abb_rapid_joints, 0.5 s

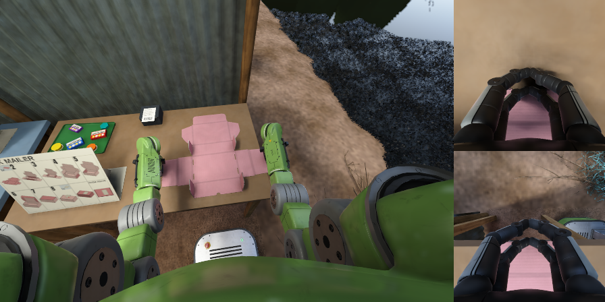R joints 9 -6 51 42 137 103 -41, 507 -310 17, 1 -19 -98, -100 -1 -1, 0, tips 18 -5 146, 18 4 146, -18 5 146, -18 -5 146. L joints 8 -9 60 34 138 99 -37, 505 310 19, 1 20 -98, 100 0 1, 0, tips 18 5 146, 18 -4 146, -18 -5 146, -18 5 146. Torso joints 768. Base. Camera 99 -9 820, 52 -7 -85, -14 -99 0
T_ROB_R: MoveAbsJ [8.7,-6.2,51.3,42.2,137.1,102.9,-40.7], vmax, fine, tool0;
T_ROB_R: g_MoveTo 0.0;
T_ROB_R: Set_thumb [18.4,-5.1,145.7];
T_ROB_R: Set_index [18.4,4.3,146.0];
T_ROB_R: Set_middle [-18.4,4.6,146.1];
T_ROB_R: Set_ring [-18.4,-4.7,146.1];
T_ROB_L: MoveAbsJ [8.5,-9.1,60.0,33.6,138.3,99.0,-37.2], vmax, fine, tool0;
T_ROB_L: g_MoveTo 0.0;
T_ROB_L: Set_thumb [18.4,5.3,146.0];
T_ROB_L: Set_index [18.4,-4.0,146.2];
T_ROB_L: Set_middle [-18.4,-4.7,146.2];
T_ROB_L: Set_ring [-18.4,4.6,146.2];
Set_torso [768.4];
Set_base [0.0,0.0,0.0];

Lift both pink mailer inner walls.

T_ROB_R: MoveAbsJ [15.5,-5.2,54.6,40.9,146.3,110.6,-51.8], vmax, fine, tool0;
T_ROB_R: Set_thumb [18.4,18.0,131.3];
T_ROB_R: Set_index [18.4,-29.9,121.5];
T_ROB_R: Set_middle [-18.4,-30.5,121.7];
T_ROB_R: Set_ring [-18.4,30.4,121.7];
T_ROB_L: MoveAbsJ [15.2,-8.8,63.3,32.9,148.3,105.5,-48.2], vmax, fine, tool0;
T_ROB_L: Set_thumb [18.4,-19.0,130.8];
T_ROB_L: Set_index [18.4,31.0,121.7];
T_ROB_L: Set_middle [-18.4,31.1,121.9];
T_ROB_L: Set_ring [-18.4,-31.1,121.9];
Set_base [0.1,-0.1,0.0];
